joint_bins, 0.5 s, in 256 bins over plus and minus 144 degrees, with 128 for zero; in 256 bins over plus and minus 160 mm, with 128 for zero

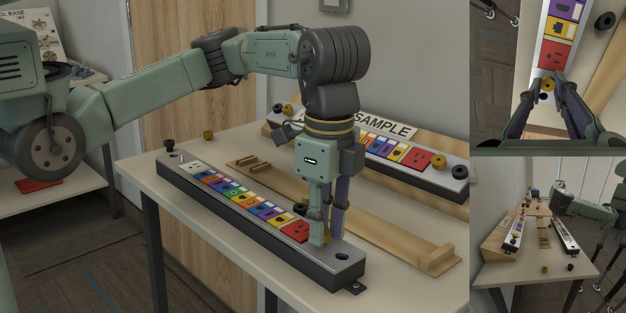R joints -7 100 75 113 -105 -99 -31, 502 -337 65, 0 0 -100, 97 23 0, 22. Torso joints 612. Base. Camera 51 -738 438, 55 73 -40, 80 -60 -2

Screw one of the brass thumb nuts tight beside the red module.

128 128 128 128 128 129 185 26 128 128 128 128
